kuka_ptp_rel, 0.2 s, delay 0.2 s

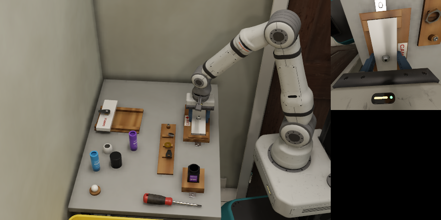R joints 33 13 130 -1 36 -110, 378 -210 34, 1 -1 -100, 98 -22 1, 56. Torso joints 382. Camera 695 1016 1262, -11 -72 -68, -99 14 0

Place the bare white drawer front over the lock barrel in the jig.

GRIP(65.7)
